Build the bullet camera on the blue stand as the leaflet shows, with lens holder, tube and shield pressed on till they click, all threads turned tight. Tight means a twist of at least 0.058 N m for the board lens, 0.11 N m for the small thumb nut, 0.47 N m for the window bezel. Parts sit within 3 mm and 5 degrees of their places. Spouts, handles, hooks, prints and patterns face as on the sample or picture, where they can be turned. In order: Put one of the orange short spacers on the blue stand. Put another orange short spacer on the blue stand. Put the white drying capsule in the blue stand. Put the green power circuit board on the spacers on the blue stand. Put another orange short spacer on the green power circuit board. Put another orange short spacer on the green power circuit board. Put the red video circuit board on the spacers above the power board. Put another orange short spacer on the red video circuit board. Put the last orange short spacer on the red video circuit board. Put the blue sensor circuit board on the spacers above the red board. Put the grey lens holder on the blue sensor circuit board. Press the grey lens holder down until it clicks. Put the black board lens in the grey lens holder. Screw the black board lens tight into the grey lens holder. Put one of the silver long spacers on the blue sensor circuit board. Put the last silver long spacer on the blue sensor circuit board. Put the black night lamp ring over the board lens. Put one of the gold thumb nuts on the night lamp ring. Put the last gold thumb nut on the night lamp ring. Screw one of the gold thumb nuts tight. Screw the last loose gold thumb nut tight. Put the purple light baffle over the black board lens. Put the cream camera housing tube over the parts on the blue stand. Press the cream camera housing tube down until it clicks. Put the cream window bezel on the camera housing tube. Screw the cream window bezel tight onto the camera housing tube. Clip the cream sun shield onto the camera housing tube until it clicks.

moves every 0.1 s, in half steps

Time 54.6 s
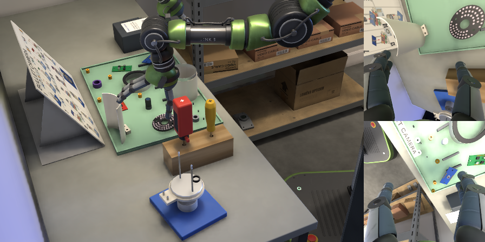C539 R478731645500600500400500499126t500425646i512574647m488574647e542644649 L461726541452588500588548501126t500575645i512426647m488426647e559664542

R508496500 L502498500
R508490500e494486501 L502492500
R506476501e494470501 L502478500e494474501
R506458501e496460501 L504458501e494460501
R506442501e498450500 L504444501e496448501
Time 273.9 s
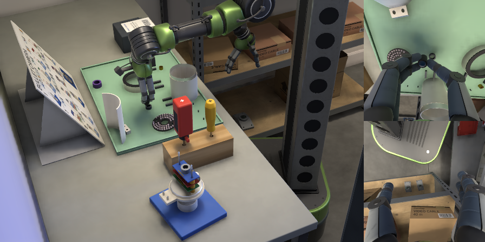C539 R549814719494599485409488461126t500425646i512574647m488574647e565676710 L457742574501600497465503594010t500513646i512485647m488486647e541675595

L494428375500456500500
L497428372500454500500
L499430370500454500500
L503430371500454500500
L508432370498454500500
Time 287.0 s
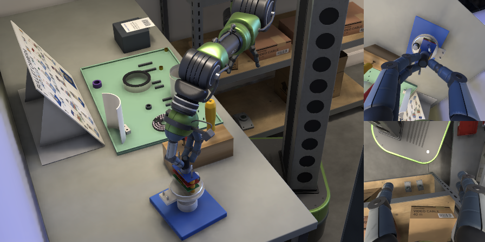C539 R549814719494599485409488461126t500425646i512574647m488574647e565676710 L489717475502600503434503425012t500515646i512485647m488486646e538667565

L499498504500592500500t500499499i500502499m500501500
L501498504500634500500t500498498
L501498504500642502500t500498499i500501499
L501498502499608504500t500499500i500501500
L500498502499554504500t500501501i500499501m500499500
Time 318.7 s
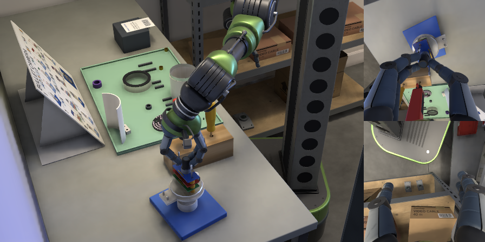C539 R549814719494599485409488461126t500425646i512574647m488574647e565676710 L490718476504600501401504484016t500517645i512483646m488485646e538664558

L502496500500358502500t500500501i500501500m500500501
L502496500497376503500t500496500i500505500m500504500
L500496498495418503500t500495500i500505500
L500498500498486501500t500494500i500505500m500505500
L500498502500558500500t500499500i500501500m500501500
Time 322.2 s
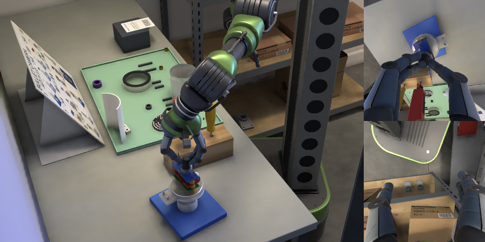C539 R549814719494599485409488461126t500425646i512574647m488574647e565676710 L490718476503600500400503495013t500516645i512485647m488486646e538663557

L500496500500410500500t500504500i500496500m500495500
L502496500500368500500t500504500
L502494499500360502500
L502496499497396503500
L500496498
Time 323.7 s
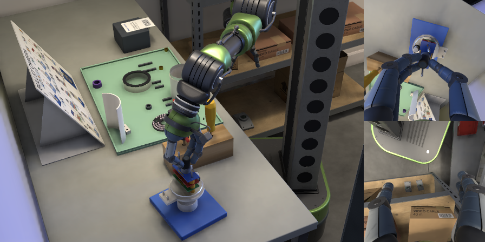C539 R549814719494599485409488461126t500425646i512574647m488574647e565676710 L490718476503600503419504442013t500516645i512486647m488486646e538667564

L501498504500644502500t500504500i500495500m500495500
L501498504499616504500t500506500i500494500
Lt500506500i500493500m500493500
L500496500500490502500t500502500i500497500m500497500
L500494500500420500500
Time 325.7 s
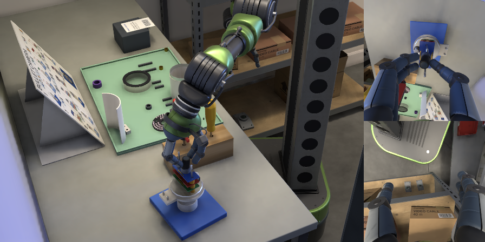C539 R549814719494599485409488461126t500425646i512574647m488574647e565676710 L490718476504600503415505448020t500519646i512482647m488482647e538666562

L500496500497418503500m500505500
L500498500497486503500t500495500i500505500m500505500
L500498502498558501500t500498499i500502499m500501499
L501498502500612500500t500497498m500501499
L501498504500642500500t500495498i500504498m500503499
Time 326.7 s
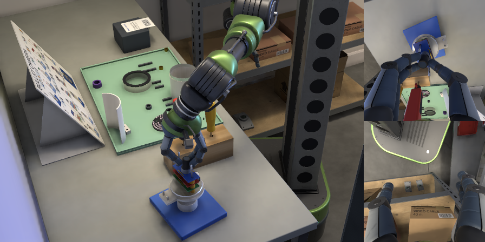C539 R549814719494599485409488461126t500425646i512574647m488574647e565676710 L490718476503600501402504479016t500517646i512484647m488485647e538664558

L502496500500360500500t500505500i500496500
L502496500498370501500t500498499i500502499m500501499
L500496498497408503500t500494499i500505499m500505499
L500496500498470501500t500494500i500506500m500505500
L498498501500544500500t500496500i500505500m500504500
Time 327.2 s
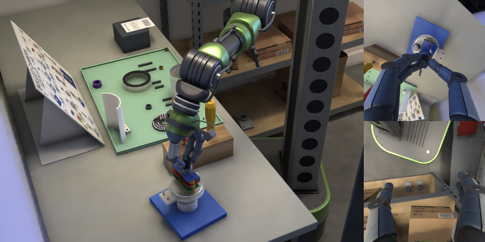C539 R549814719494599485409488461126t500425646i512574647m488574647e565676710 L490718476502600503434503425013t500515646i512485647m488486646e538667565

L499498504500602500500t500499500i500501500m500499500
L501498504500638500500t500497498i500502498m500501499
L501498504500636502500t500498499i500501499
L501498502499600504500t500500501i500501500m500501500
L500498502499540504500t500502501i500499501m500499501
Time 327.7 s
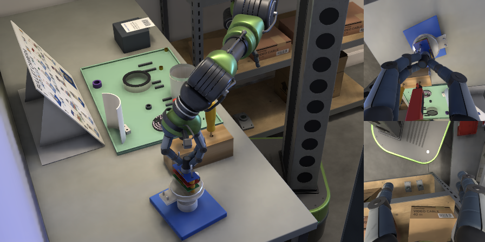C539 R549814719494599485409488461126t500425646i512574647m488574647e565676710 L490718476504600500400504494013t500515646i512485647m488486646e538663558

L502496500500462502500t500503500i500497500m500497500
L502496500500400500500t500504500i500496500m500496500
L502496500500364500500t500505500i500495500m500496500
L502494499498364501500t500494500i500506500m500504501
L500496498497400503500t500494499i500506499m500504500
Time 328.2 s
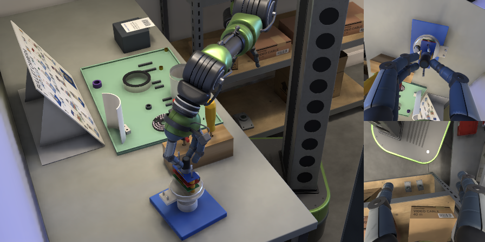C539 R549814719494599485409488461126t500425646i512574647m488574647e565676710 L490718476503600503426504433016t500517646i512484647m488484647e538666563

L500496500497454503500i500506500m500505500
L498498501498530501500i500502499m500502499
L499498504500592500500t500497499i500502499m500502499
L501498504500634500500t500496499i500503499m500503499
L501498504500642502500t500497499m500502499
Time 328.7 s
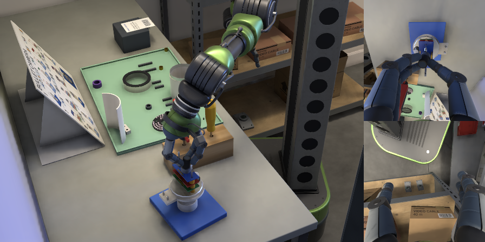C539 R549814719494599485409488461126t500425646i512574647m488574647e565676710 L490718476504600502407505463011t500514646i512486647m488486647e538666562

L501498502499608504500t500499500i500501500m500501500
L500498502499554504500t500501500i500499500m500499500
L500496500500476502500t500503500i500497500m500497500
L502496500500410500500t500504500i500496500m500496500
L502496500500368500500t500505500i500495500m500495500
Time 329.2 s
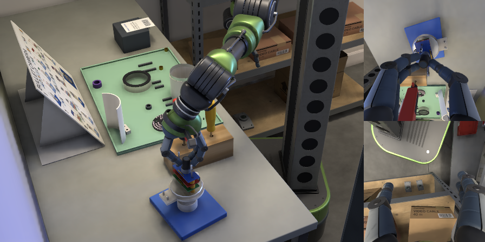C539 R549814719494599485409488461126t500425646i512574647m488574647e565676710 L490718476504600502405504469018t500518646i512483647m488483647e538664559

L502494500498360501500
L500494500497396503500t500502500i500498500m500498500
L500496498497440503500
hold
Li500501500
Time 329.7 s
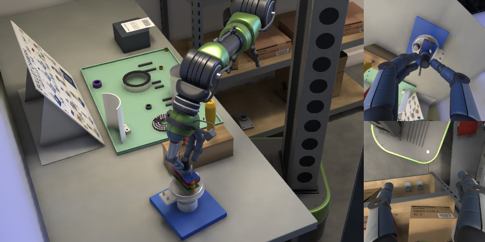C539 R549814719494599485409488461126t500425646i512574647m488574647e565676710 L490718475501600503437503423023t500521646i512480647m488481647e538667565

L501498502
hold
hold
L503498503500496500500t500494500i500506500m500505500
L503500503500500500500
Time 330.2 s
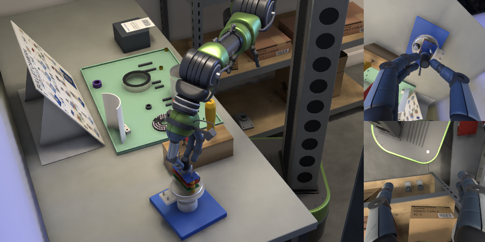C539 R549814719494599485409488461126t500425646i512574647m488574647e565676710 L490718475501600503438503422018t500518646i512483647m488483647e538667565

L501500502500540498500t500494500i500506500m500505500
L499498504500590498500t500495500i500504500m500505500
L501498504500630500500t500497498i500503498m500502499
L501498504500644502500t500498498i500502498m500501499
L501498502499616504500t500499499i500501499m500500499
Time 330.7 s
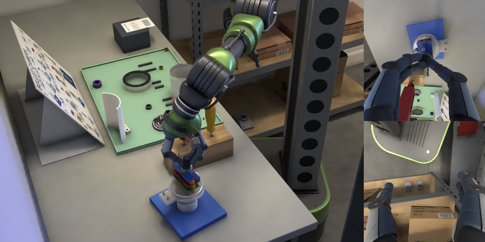C539 R549814719494599485409488461126t500425646i512574647m488574647e565676710 L490718476504600501403505478012t500515645i512486646m488486646e538665560

Lt500501501i500499501m500499500
L500496500500490502500t500503501i500498501m500497501
L502496500500420500500t500504501i500496501m500496501
L502496500500374500500t500505500i500495500m500495500
L502494500498358501500t500496499i500504499m500503499
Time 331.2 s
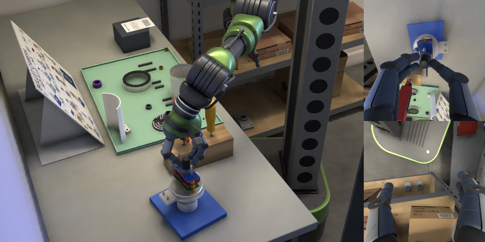C539 R549814719494599485409488461126t500425646i512574647m488574647e565676710 L490718476504600503412505453021t500520646i512482647m488482647e538665561

L502496500497384503500i500505498m500504499
L500496500497428503500t500497499i500503499m500502500
L500498500498502501500m500504500
L498498501500570500500t500497499i500502500m500501500
L500498502500620500500t500496499i500503499
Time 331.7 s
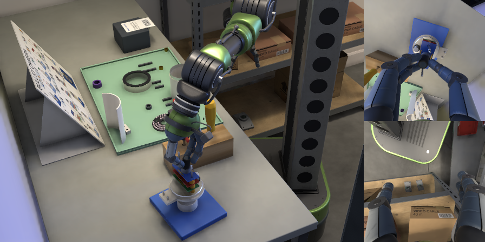C539 R549814719494599485409488461126t500425646i512574647m488574647e565676710 L490718476503600503421504439012t500515645i512486646m488486646e538667564

L501498504500644500500
L501498504499624504500t500499500i500501500
L499496504499582504500t500502500i500499500
L501496502500508502500t500503500i500497500m500499500
L502496500500434500500t500504500i500496500m500497500
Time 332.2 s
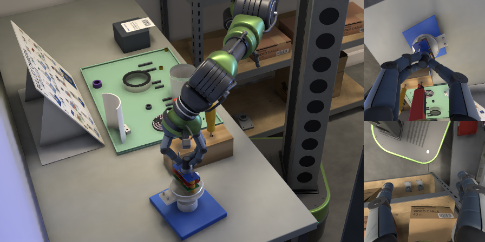C539 R549814719494599485409488461126t500425646i512574647m488574647e565676710 L490718476504600500400504491015t500517645i512484646m488485646e538663557

L502496500500380500500t500504500
L502496500500356502500t500501500i500500501m500501500
L502496499497376503500t500496500i500505500m500505500
L500496498497418503500m500505500
L500498500498486501500t500496500i500506500m500504500
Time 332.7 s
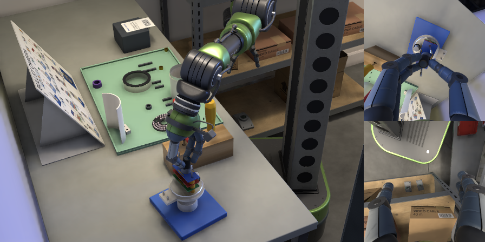C539 R549814719494599485409488461126t500425646i512574647m488574647e565676710 L490718476502600503435503424013t500516645i512486647m488487647e538667565

L498498501500558500500t500499500i500501500m500501500
L499498504500612500500t500497499i500502499m500502499
L501498504500644500500
L501498504499630504500t500499499i500501499m500501499
L500498502499592504500t500501500i500500501m500500501
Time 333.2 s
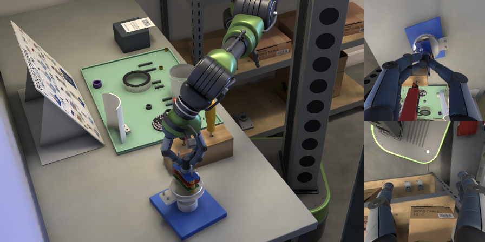C539 R549814719494599485409488461126t500425646i512574647m488574647e565676710 L490718476504600501401504487012t500516645i512486647m488488646e538664559

L500496502499522504500t500502500i500498500m500498500
L502496500500446500500t500503500i500497500m500497500
L502496500500390500500t500504500i500496500m500495500
L504496501500360500500t500504500i500494500m500494500
L502494499498370501500t500495500i500505500m500504500
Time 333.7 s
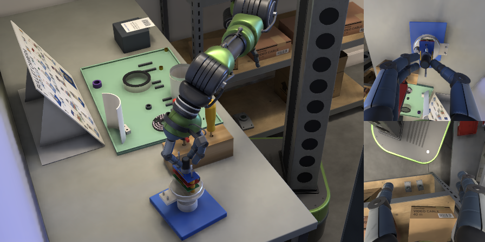C539 R549814719494599485409488461126t500425646i512574647m488574647e565676710 L491718476504600503418505443022t500521645i512482647m488482647e539666562

L500496498495408503500t500495500i500506500
L498498500498470501500i500506500m500505500
L498498501498544501500t500495500i500504500m500503500
L499498504500602500500t500497499i500502499m500502499
L501498504500638500500
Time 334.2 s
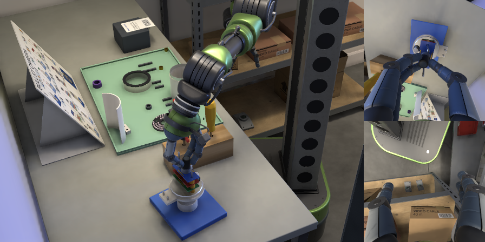C539 R549814719494599485409488461126t500425646i512574647m488574647e565676710 L490718476504600502415504448011t500516646i512487647m488487647e539666563

L501498504500638502500t500499499m500501499
L501498502499600504500t500500501i500501500m500500501
L501498502499540504500t500501500i500499500m500498500
L500496500500460502500t500503500i500497500m500497500
L502496500500400500500t500504500i500495500m500496500
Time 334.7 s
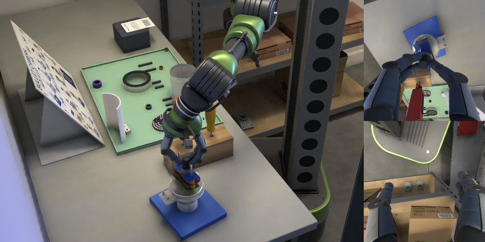C539 R549814719494599485409488461126t500425646i512574647m488574647e565676710 L490718476504600501402504483015t500518646i512485647m488486647e538663558

L502496500500364500500t500505500i500493500m500494500
L502494499498366501500i500495500
L500494498497404503500t500501500i500498500m500497500
Lt500499500
hold
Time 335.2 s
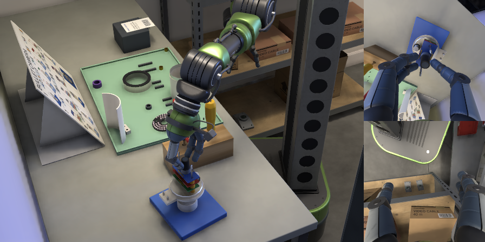C539 R549814719494599485409488461126t500425646i512574647m488574647e565676710 L490718475501600503436503423023t500521646i512480647m488481647e538667565

hold
hold
L501498502500496500500t500497500i500503500m500502500
L501500504500500500500t500494500i500506500m500506500
L501500504500540498500
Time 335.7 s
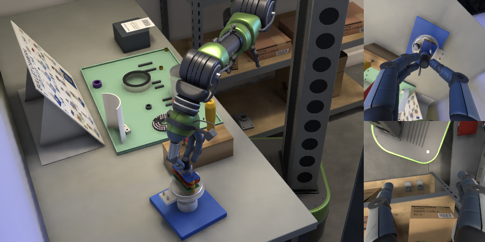C539 R549814719494599485409488461126t500425646i512574647m488574647e565676710 L490718476501600503437503423016t500517646i512484647m488484647e538667565

L501500504500588498500t500494500i500506500m500506500
L501498504500628500500t500497499i500502499m500502499
L501498504500644502500t500497499i500502499m500502499
L501498502499616504500t500499499i500500499m500500499
L500496502499570504500t500501500i500499500m500499500
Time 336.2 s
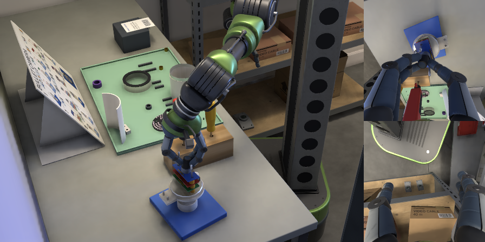C539 R549814719494599485409488461126t500425646i512574647m488574647e565676710 L490718476504600501400504491012t500515646i512485647m488486647e538664558

L500496500500492502500t500503500i500497500m500497500
L502496500500422500500t500504500i500496500m500496500
L502496500500374500500t500505500i500495500m500495500
L502494500498356501500t500496500i500503500m500503500
L502496499497384503500i500505500m500505500
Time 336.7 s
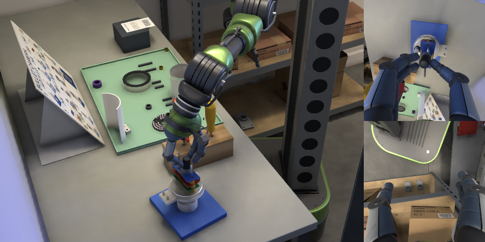C539 R549814719494599485409488461126t500425646i512574647m488574647e565676710 L490718476503600503422505437017t500517646i512483647m488483647e539666563

L500496498497428503500
L500498500498502501500t500499500i500501500m500501500
L500498502500570500500t500496498i500503499m500502499
L499498504500620500500
L501498504500644500500t500495498i500504499m500503499
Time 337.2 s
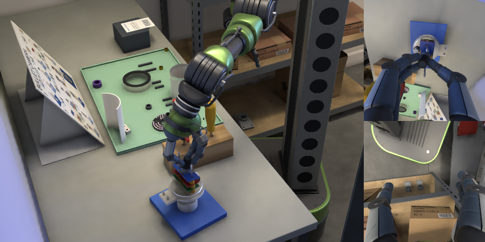C539 R549814719494599485409488461126t500425646i512574647m488574647e565676710 L490718476504600502411505455012t500514645i512485647m488486647e539666563

L501498504499624504500t500499500i500502500m500501500
L500496502499582504500t500501501i500499500m500499500
L500496500499506504500t500503501i500497500m500498500
L500496500500432500500t500504500i500496500m500497500
L502496500500380500500t500505500i500495500m500496500
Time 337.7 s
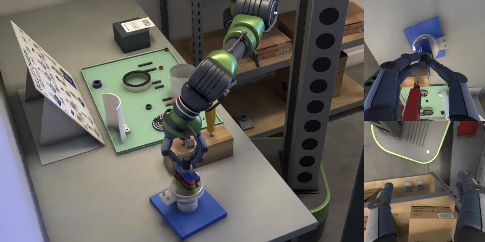C539 R549814719494599485409488461126t500425646i512574647m488574647e565676710 L490718476504600502403504476017t500518646i512482647m488484647e538664558

L504496501500358500500t500504500m500496500
L502496500498380501500t500503500i500498500
L500496498495424503500
Li500501500
L500496500t500500499
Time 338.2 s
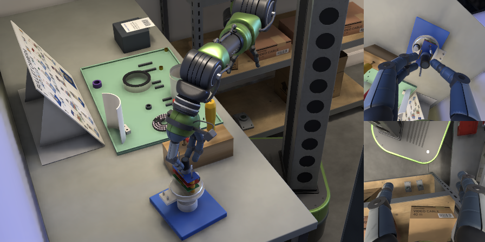C539 R549814719494599485409488461126t500425646i512574647m488574647e565676710 L490718475502600502436503423024t500521646i512480647m488480647e538667565

hold
Lt500499500
hold
Lt500495500i500506500m500505500
L503498503500496500500t500495500
L501500502500502500500t500494500i500506500m500505500
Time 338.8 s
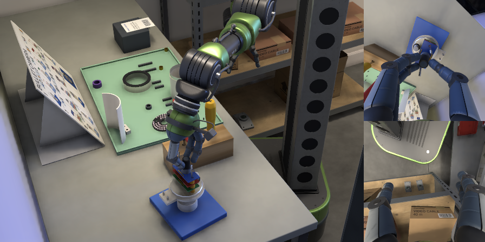C539 R549814719494599485409488461126t500425646i512574647m488574647e565676710 L490718475502600502437503422015t500517646i512485647m488484647e538667565

L501500502502544500500t500495500i500505500m500506500
L501500504502592499500t500497499i500503499m500503499
L501498504500632500500t500495498i500505498m500503499
L501498504500644502500t500497498i500504498
L501498504499612504500t500499500i500501500m500501500
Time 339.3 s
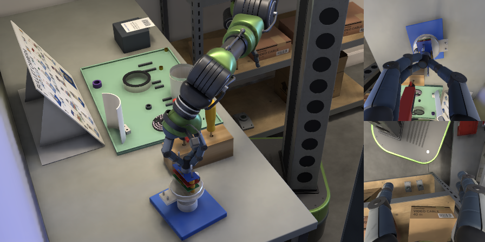C539 R549814719494599485409488461126t500425646i512574647m488574647e565676710 L490718476504600501402504480011t500515645i512487647m488487647e538665560

L500498502499562504500t500501501i500499501m500499501
L500496500500482502500t500503501i500497501m500497501
L500496500500416500500t500504500i500496500m500496500
L502496500500372500500t500505500i500495500m500495500
L502494499498358501500t500495499i500505499m500505499
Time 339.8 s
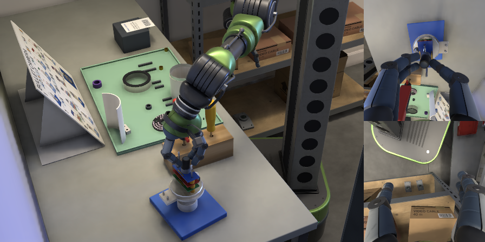C539 R549814719494599485409488461126t500425646i512574647m488574647e565676710 L490718476504600503412505452020t500520646i512482648m488482647e539665561

L502496499498388501500t500494498i500506498m500506498
Lt500497499i500505499m500504499
L500498500498508501500t500499499
L499498504500576500500t500496498i500504498m500503499
L501498504500624500500t500493498i500505498m500504499
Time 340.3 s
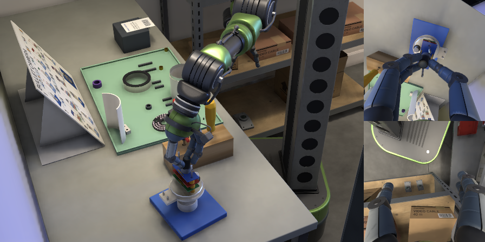C539 R549814719494599485409488461126t500425646i512574647m488574647e565676710 L490718476503600503426504433012t500516645i512487647m488487646e539667564

L501498504500646502500t500495499i500504499m500503499
L501496504499620504500t500499500i500501500m500501500
L500496502499576504500t500502500i500499500m500499500
L500496500500498502500t500503500i500498500m500497500
L500496500500426500500t500504500i500496500m500495500
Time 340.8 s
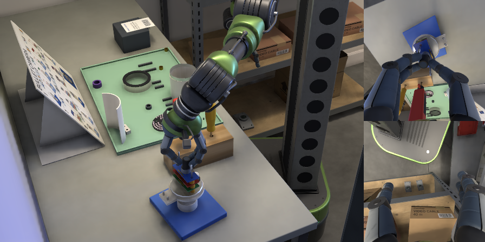C539 R549814719494599485409488461126t500425646i512574647m488574647e565676710 L490718476504600500401504490014t500517645i512486647m488486646e538663557

L502496500500376500500
L504496501500358502500
L502496500497384503500i500497500m500498500
L500496500497428503500
hold
